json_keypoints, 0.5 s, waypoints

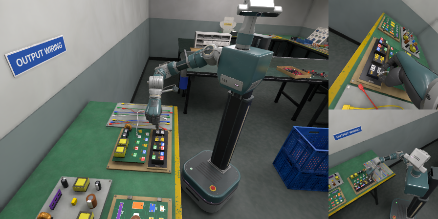R 501 -103 866, -2 13 -99, 74 67 7, 0, tips 13 38 124, 16 58 125, 7 46 63, -10 43 56, -22 42 51. Base. Camera 942 457 1425, -55 -64 -54, -78 62 5
{"arm": {"points": [503.2, -118.4, 985.3, 493.3, -110.0, 865.6, 508.1, -96.6, 867.0], "thumb": [13.0, 37.9, 123.9], "index": [15.8, 58.2, 125.2], "middle": [6.6, 45.5, 63.1], "ring": [-10.0, 43.1, 55.7], "little": [-22.0, 42.2, 50.6]}, "base": [0.0, 0.0, 0.000]}

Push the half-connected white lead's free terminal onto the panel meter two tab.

{"arm": {"points": [500.0, -115.5, 982.9, 489.9, -107.5, 863.2, 504.7, -94.0, 864.5], "thumb": [16.1, 48.7, 120.3], "index": [17.6, 46.6, 121.1], "middle": [6.6, 45.5, 63.0], "ring": [-10.3, 42.5, 56.0], "little": [-21.5, 41.8, 50.9]}, "base": [0.4, 0.4, 0.000]}
